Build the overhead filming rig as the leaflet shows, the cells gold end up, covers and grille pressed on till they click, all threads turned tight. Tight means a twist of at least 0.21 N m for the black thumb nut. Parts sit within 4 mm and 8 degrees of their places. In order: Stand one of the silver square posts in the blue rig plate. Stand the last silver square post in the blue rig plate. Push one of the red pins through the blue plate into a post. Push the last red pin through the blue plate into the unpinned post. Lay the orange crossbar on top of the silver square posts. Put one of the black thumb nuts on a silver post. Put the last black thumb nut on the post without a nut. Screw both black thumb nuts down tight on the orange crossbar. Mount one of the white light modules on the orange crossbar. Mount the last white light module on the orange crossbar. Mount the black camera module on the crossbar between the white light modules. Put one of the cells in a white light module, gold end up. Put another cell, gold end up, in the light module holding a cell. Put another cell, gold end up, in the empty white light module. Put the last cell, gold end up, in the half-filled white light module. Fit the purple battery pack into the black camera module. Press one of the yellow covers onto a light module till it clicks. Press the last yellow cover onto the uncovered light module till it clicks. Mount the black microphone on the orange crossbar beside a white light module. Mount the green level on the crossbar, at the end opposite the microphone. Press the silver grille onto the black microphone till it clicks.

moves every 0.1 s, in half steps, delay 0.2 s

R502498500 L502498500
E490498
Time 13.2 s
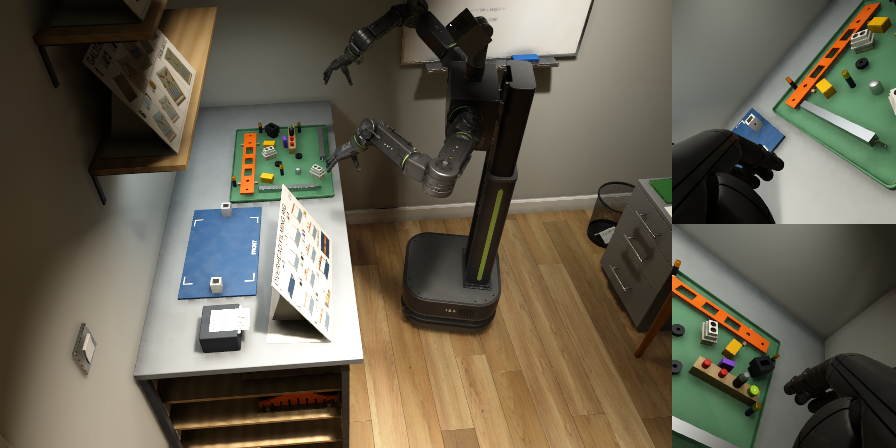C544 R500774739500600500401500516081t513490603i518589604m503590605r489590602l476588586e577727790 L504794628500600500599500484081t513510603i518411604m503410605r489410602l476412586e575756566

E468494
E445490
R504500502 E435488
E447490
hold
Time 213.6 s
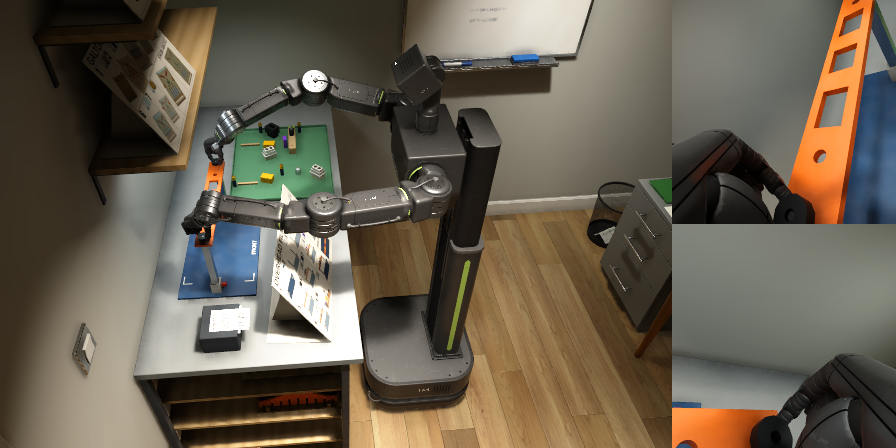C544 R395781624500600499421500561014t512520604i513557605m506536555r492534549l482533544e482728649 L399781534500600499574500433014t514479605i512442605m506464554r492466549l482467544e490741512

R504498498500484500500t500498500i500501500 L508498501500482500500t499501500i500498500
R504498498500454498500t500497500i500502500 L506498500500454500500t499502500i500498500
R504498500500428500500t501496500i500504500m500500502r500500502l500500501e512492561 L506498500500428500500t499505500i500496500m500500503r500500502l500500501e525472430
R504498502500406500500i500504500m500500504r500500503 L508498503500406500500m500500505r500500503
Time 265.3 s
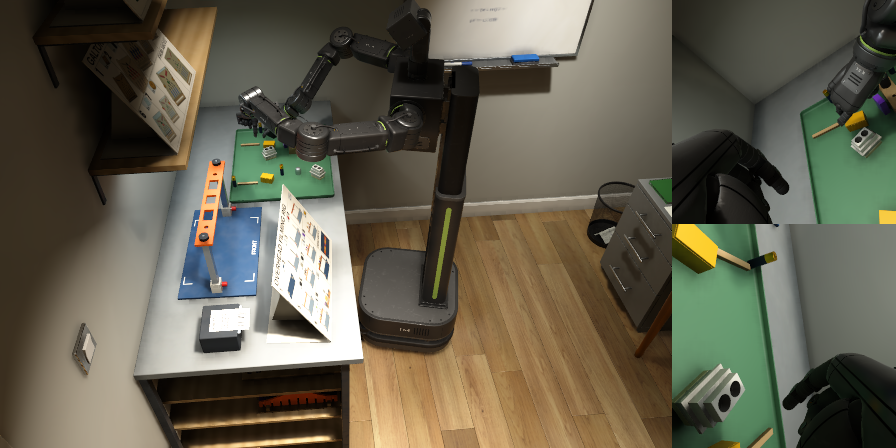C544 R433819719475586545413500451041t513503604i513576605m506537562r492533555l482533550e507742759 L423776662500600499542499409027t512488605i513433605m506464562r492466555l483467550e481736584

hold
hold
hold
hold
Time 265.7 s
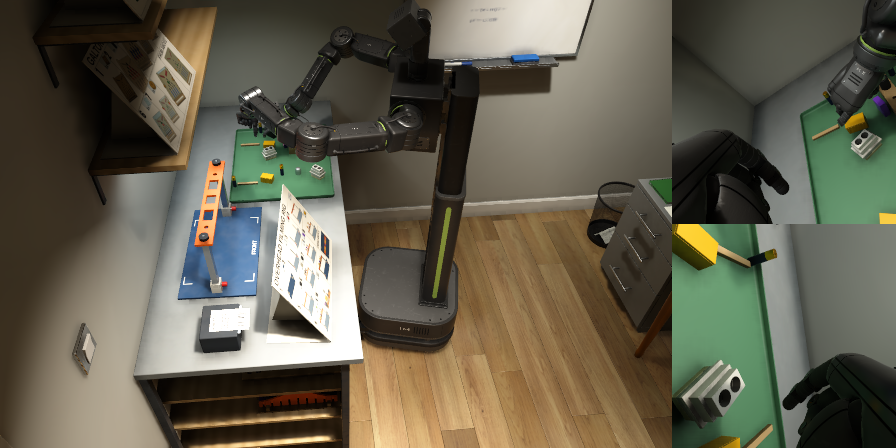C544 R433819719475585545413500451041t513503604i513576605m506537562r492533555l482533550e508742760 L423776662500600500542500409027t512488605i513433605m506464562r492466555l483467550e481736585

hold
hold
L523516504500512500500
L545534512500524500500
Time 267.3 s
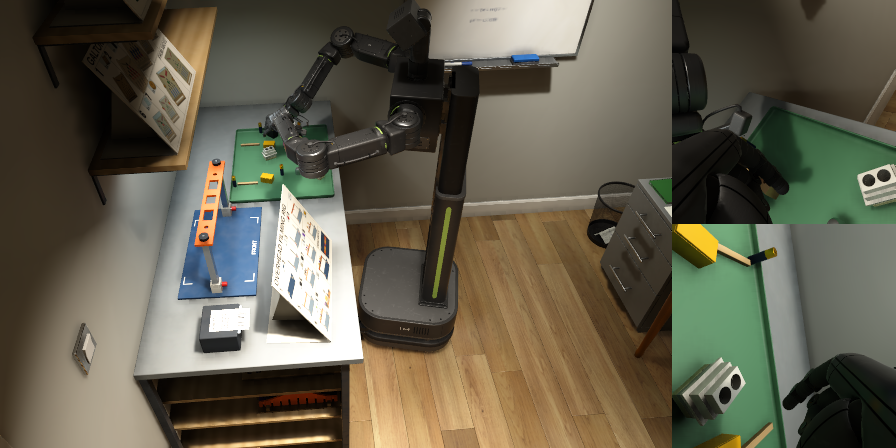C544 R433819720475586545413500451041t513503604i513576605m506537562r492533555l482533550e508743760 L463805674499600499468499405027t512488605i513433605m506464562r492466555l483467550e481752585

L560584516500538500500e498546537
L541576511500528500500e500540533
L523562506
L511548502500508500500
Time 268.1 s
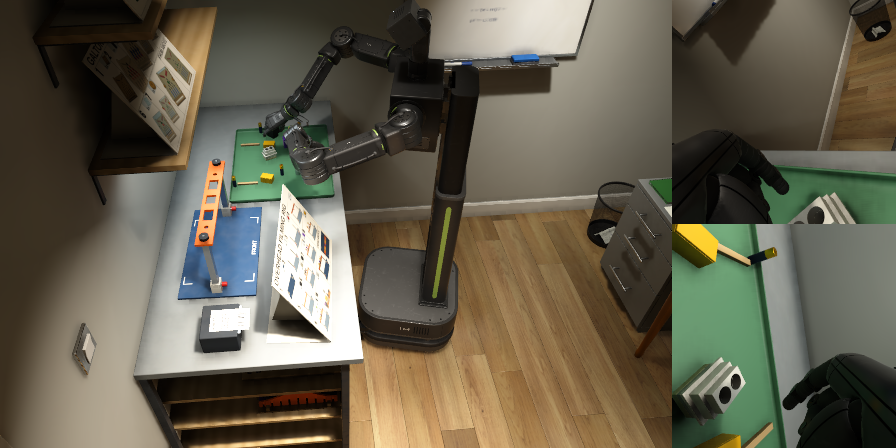C544 R433819720475586545413500451041t513503604i513576605m506537562r492533555l482533550e508743760 L478828679500600500437500422027t512488605i513433605m506464562r492466555l483467550e480765594

hold
L502510500
L502522500
L502530500
L502532500t500497500i500503500
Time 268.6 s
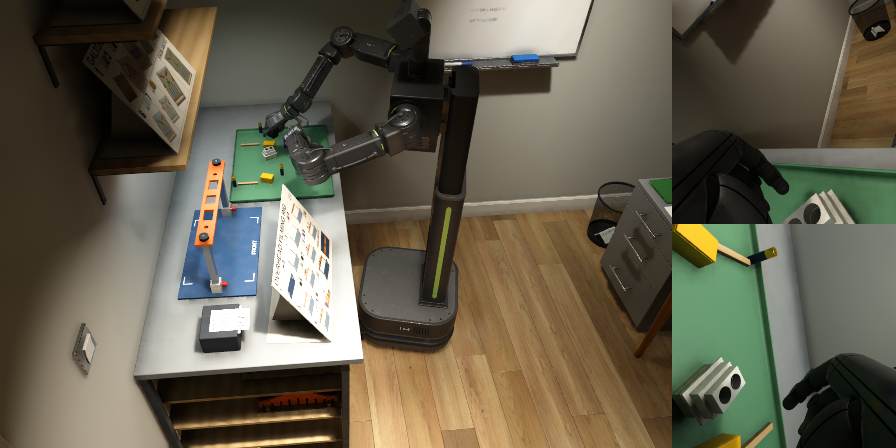C544 R433819720475586545413500451041t513503604i513576605m506537562r492533555l482533550e508743760 L478829679500600500437500422027t512488605i513433605m506464562r492466555l483467550e481766594

L502528500t500495500i500505500
L502522500t500495500i500505500
L502514500t500495500i500505500
L502508500t500495500i500506500
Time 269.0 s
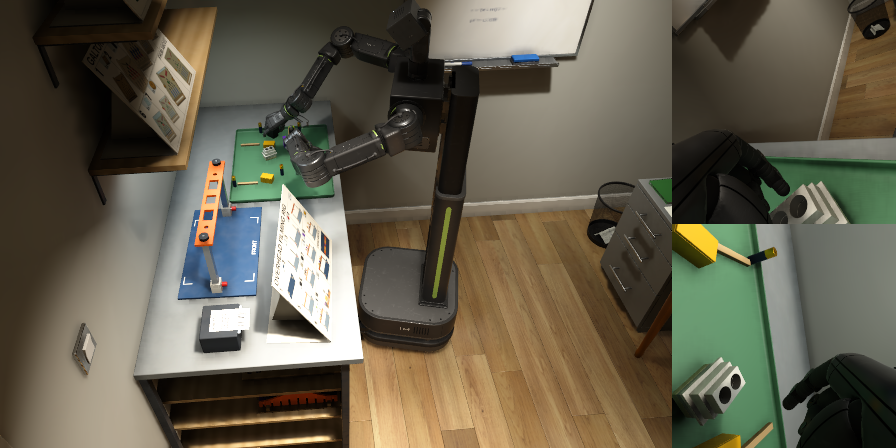C544 R433819720475586545413500451041t513503604i513576605m506537562r492533555l482533550e508743760 L478834679500600500437500422024t512486605i513436606m506464562r492466555l483467550e481769595

Lt500495500i500506500
L502502500t500495500i500506500
Lt500497499i500504499
Lt501492498i501508498m500500499r500500498l500500499
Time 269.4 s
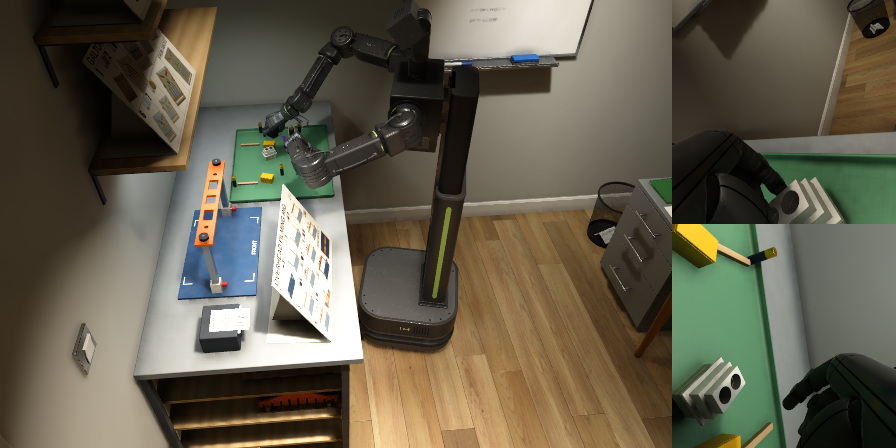C544 R433819720475586545413500451041t513503604i513576605m506537562r492533555l482533550e508743760 L478836679500600500437500422015t512481605i512442606m506464562r492466555l483467550e481770595

Lt501488497i502512497m500500497l500500498
Lr500500497
Lt501488497i502512497m500500497l500500498
Lm500500497r500500498l501500498
L502494500r500500498
L504480499m500500497r500500498l500500498
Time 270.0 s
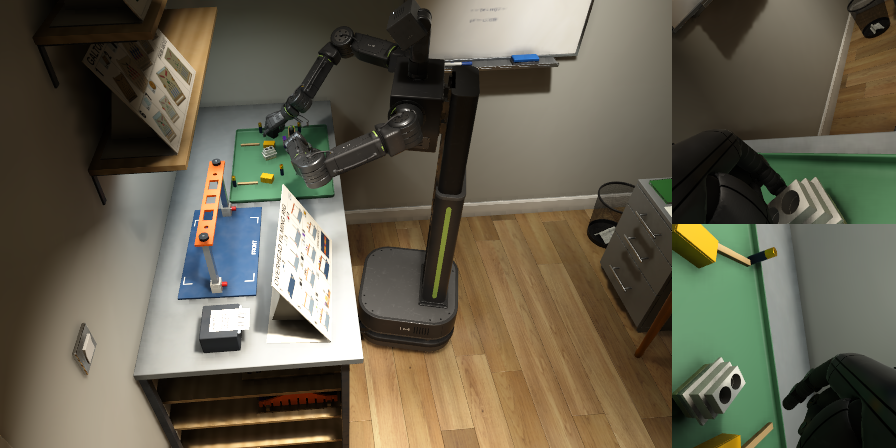C544 R433819720475586545413500451041t513503604i513576605m506537562r492533555l482533550e508743760 L478836679500600500437500422014t513480604i513443606m506464558r492466552l482467547e481770595

L500460498500494500500
L493438495500484500500m500500498r500500498l500500498e493462483
R502502487 L476422492500470500500e495452470
R500510467 L455408488500452500500m500499498r500499498l500499498e497440460
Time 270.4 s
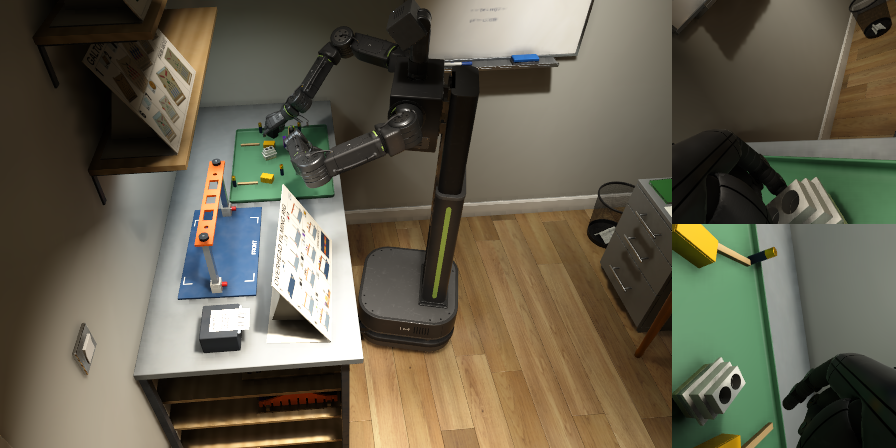C544 R433819720475586545413500451041t513503604i513576605m506537562r492533555l482533550e508743760 L478832679500600500438500421014t513479604i513443606m506464555r492466550l482467545e481769595

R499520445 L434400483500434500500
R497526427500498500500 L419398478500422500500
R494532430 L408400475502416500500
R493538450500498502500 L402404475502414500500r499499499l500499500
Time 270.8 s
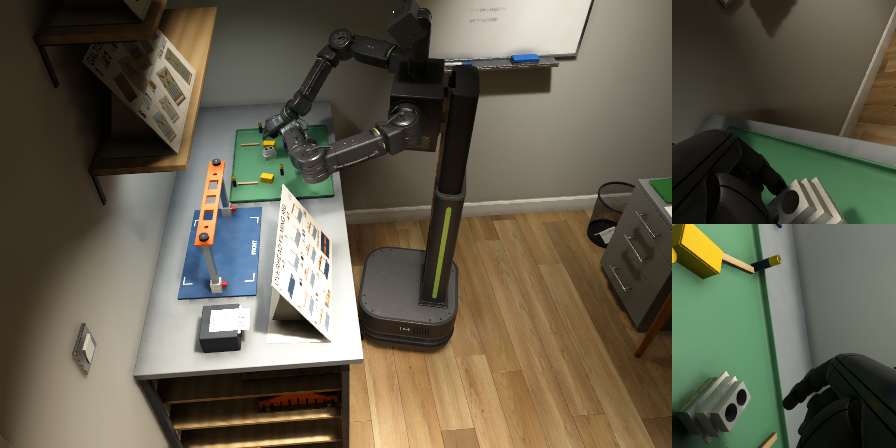C544 R432821715475586545413500451041t513503604i513576605m506537562r492533555l482533550e506744757 L471818677500600500461499408014t513479604i513443606m506463553r492465548l482466543e481760589

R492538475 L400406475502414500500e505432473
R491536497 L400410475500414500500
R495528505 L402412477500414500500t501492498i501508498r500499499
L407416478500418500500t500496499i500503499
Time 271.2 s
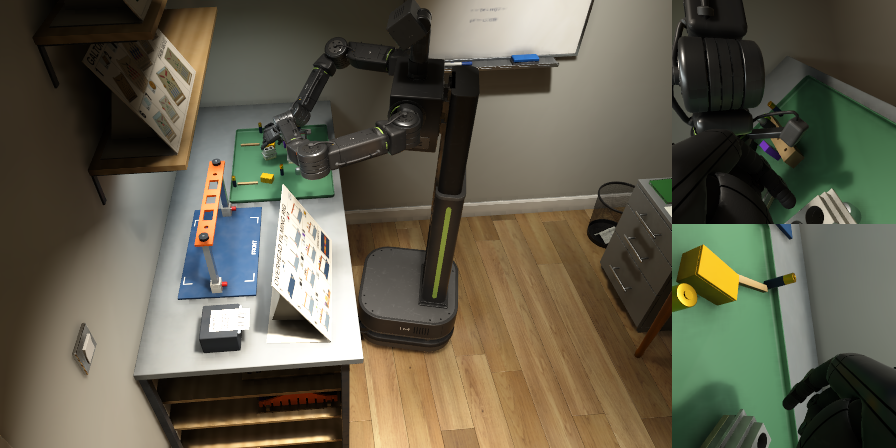C544 R431827707474585545413500451041t513503604i513576605m506537562r492533555l482533550e502749751 L455803673500600500507500400003t513472603i514451604m506463553r491465547l482465543e482750582

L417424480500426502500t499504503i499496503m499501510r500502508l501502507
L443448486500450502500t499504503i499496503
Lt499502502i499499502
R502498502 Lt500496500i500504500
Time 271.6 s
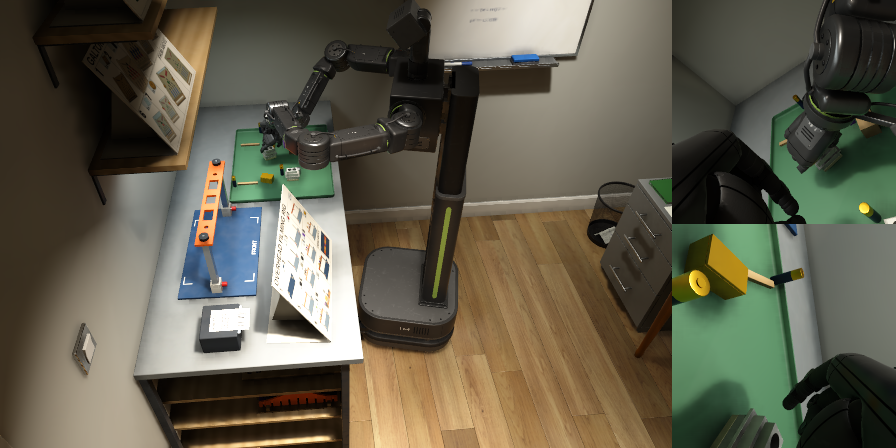C544 R430830708474585545413500451041t513503604i513576605m506537562r492533555l482533550e502752750 L440790670501600501549500413000t513470603i514452605m505464558r491466551l482467547e482741581

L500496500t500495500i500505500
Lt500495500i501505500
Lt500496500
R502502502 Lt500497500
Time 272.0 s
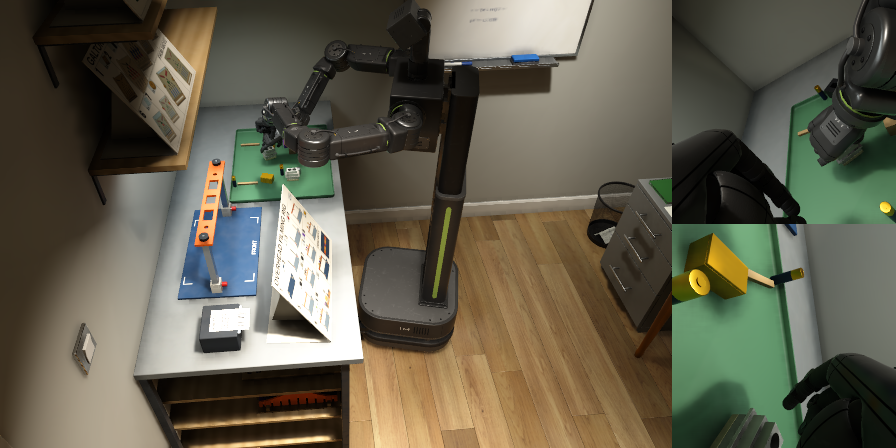C544 R430830708474585545413500451041t513503604i513576605m506537562r492533555l482533550e502752750 L438788669500600501555500417000t513468604i514455606m505464562r491466555l482467550e482738582

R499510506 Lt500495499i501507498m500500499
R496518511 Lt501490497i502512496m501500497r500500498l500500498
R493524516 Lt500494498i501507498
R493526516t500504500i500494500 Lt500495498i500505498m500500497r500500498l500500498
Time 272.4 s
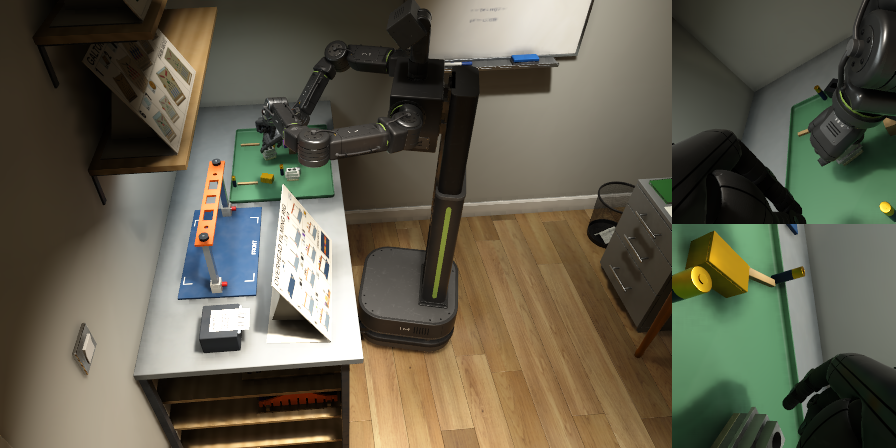C544 R430831708474585545413500451041t513503604i513576605m506537562r492533555l482533550e502752750 L438788669500600500555500417000t513466605i514457605m505464562r491466555l482467550e482738582

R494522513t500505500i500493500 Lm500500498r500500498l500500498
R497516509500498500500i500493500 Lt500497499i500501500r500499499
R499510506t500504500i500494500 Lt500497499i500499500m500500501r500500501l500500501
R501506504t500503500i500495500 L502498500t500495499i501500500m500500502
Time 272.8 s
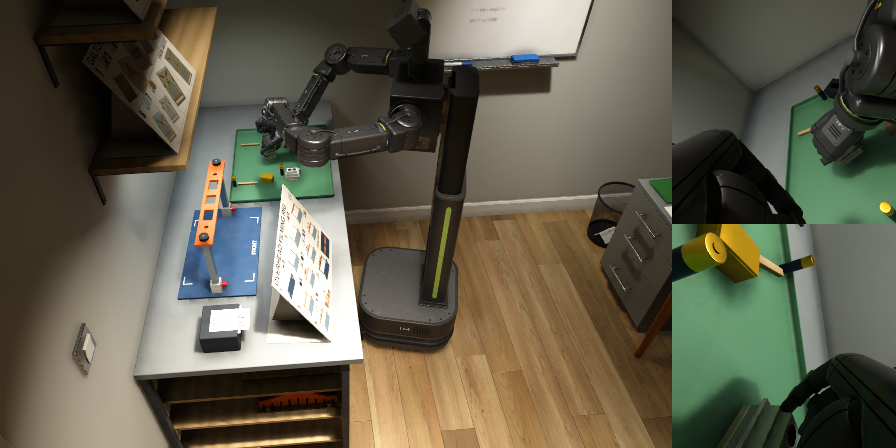C544 R428835710474585545413500451035t513506604i513570605m506537562r492533555l482533550e502755750 L438788669500600500555500417000t512467605i514459605m505464558r491466552l482467547e482738582

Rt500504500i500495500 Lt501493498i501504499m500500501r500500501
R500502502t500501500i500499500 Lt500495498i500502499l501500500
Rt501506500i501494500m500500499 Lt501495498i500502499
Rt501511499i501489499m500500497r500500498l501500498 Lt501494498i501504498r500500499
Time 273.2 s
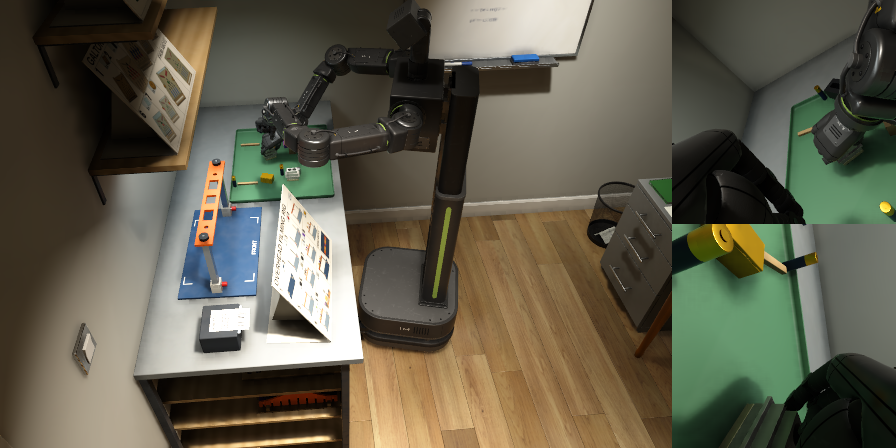C544 R428836711474585545413500450030t512509604i513566605m506537562r492533555l482533550e502756750 L438788669500600500555500417000t512467605i515458605m505464560r491466553l482467548e482738582

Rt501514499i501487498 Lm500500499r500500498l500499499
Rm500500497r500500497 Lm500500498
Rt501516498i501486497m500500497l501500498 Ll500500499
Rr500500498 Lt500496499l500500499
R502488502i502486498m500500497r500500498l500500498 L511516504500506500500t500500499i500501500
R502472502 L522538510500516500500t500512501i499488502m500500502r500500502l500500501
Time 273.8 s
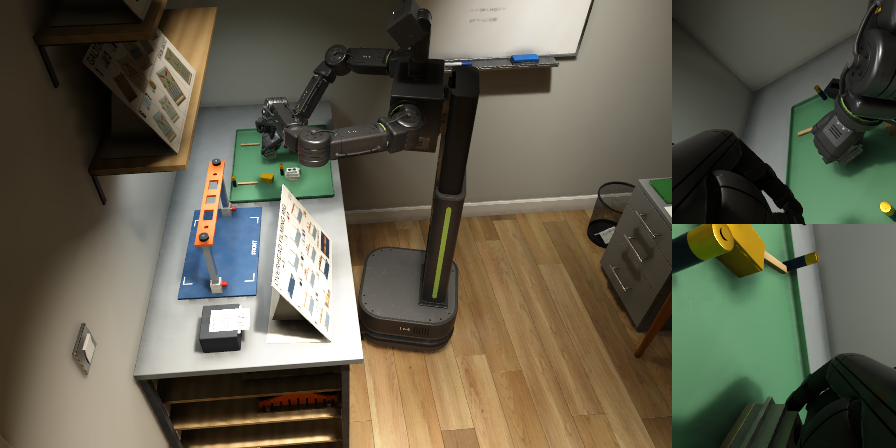C544 R428836711474585545413500450028t512510604i512564605m506537558r492533552l483533548e502756750 L438788669500600500555500417000t512465604i515457605m505464558r491466552l482466547e482738582

R502450502m500500498r500500498l500500498 L537566516500528500500t500522500i498478501m500500504r500501502l501501502
R502430500t501514498m500500498r500500498e502450512 L549586522500540500500t500522500i498478499m500500504r500501503l501501503
R502416502e500442510 L557600526500546500500r500500502
R503412504 L562608528500550500500t500506500e493558519
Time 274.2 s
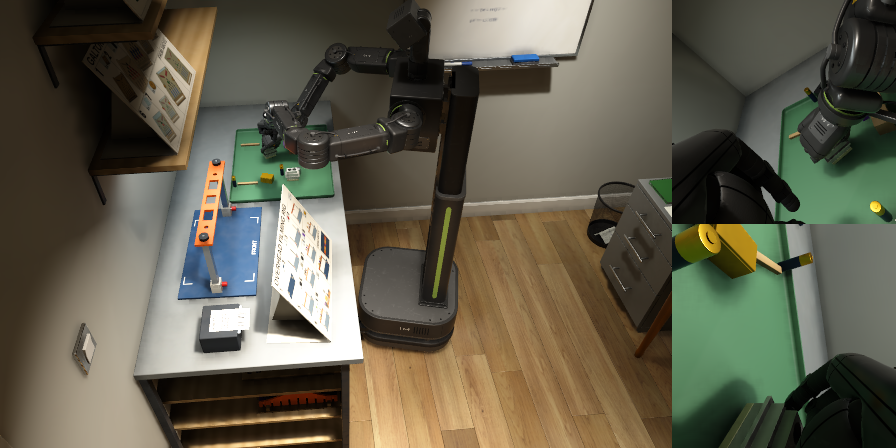C544 R428833711474585545413500450028t512510604i513565605m506537555r492533550l482533546e503754751 L440793670500600500549500413008t512476605i514446607m505464560r492466553l482467548e482741582

R505422503m500501499r500501499l500501499 L559610526500546500500r500499501l500500501
R503436504 L550604522500542500500
R503458504 L539596515500532500500t501499500i500501500
R502476502 L526584510500522500500
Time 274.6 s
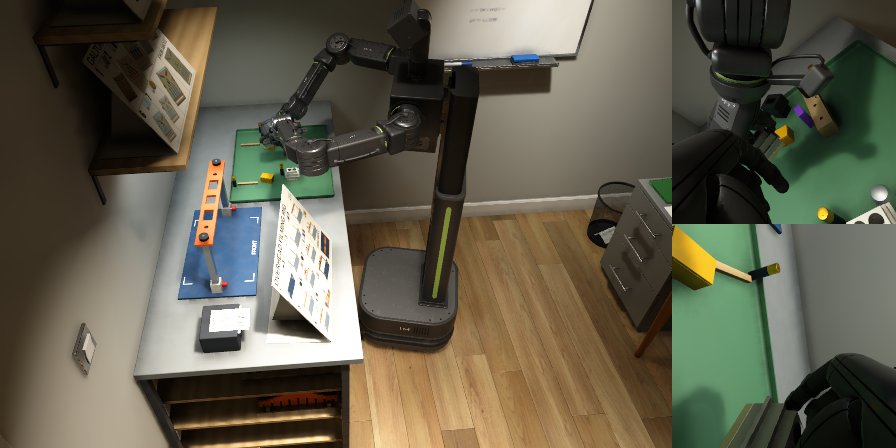C544 R428820712473585545414499450028t512510604i513565605m506537553r492533549l482533544e503745753 L449810674500600500525500403029t512489604i513432605m505464562r492466555l482467550e481750584

L515568505500514500500
Rt502515498r500501499l500501499 L509552503
L504534501
hold
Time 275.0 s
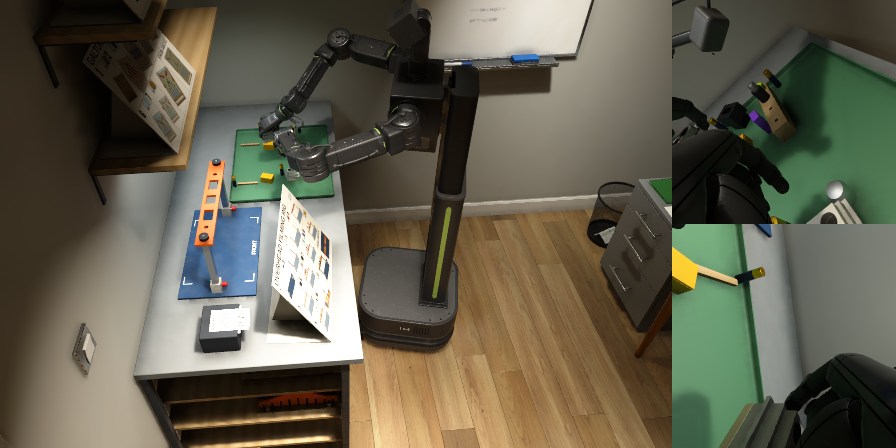C544 R428815712474585545413500450029t512510604i513565605m506538553r492534548l482534544e504741754 L453824676501600500510500401028t513489605i513433605m505464562r492466556l482467550e481759587

L502506500
Rr499501500
hold
hold
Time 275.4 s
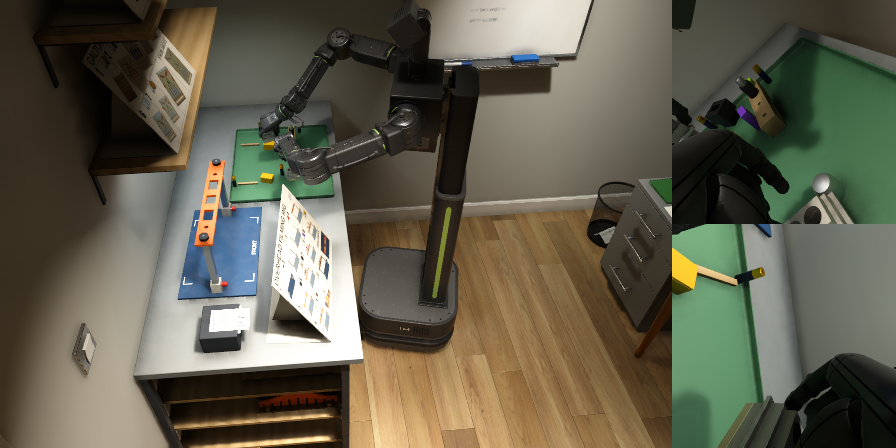C544 R428815712474585545413500450029t513510604i513565605m506538553r492535547l482535543e504741754 L454829677500600500509500400028t513489605i513433605m505464562r492466556l482467550e481761588

L502508500
L502520498
L502530498502500502500
L502532498t500497500i500502500
L502526500t500495500i500505500
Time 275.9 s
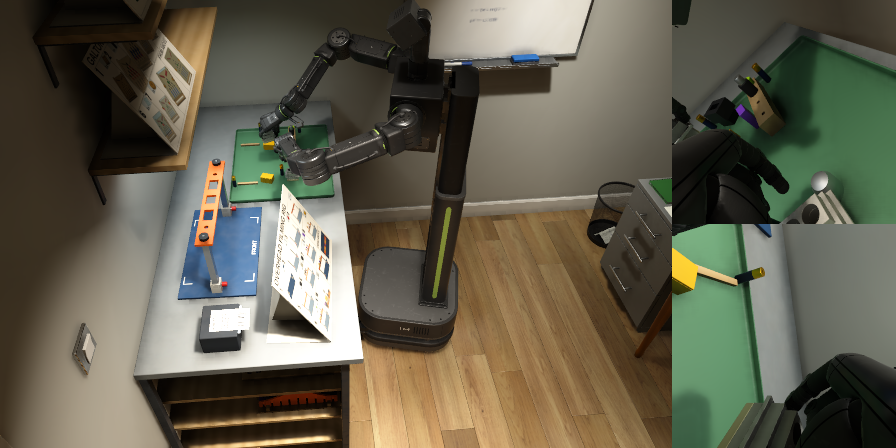C544 R428815712474585545413500450029t513510604i513565605m506538553r491536547l482535543e504741754 L453830676500600500509500400028t513489605i513433605m505464562r492466556l482467550e481762589

L502520500
L502512500t500496500i500504500e497502509
L502508500t500496500i500504500
Lt500496500i500504500
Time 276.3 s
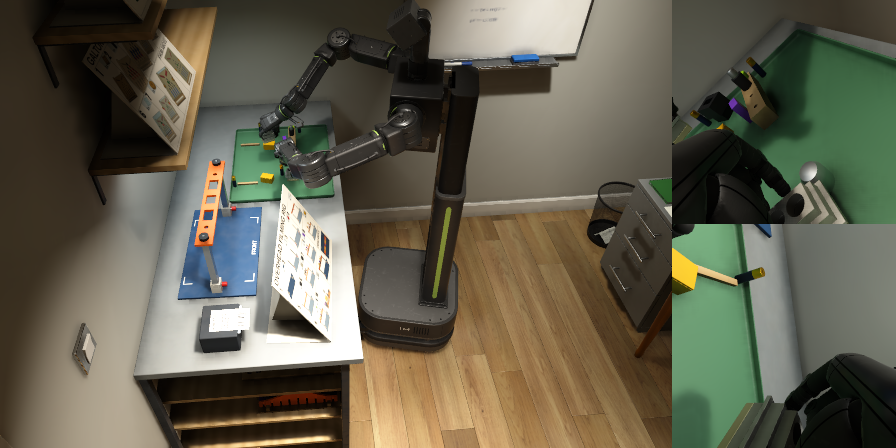C544 R428815712474585545413500450029t513510604i513565605m506538553r491536547l482535543e504741754 L453834676500600501509501400022t513485605i513437605m505464562r492466556l482467550e482765589

L502502500t500496500i500504500
Lt500496500i500504500
Lt500499500i500501500
Lt500494499i500505499r500500499l500500499
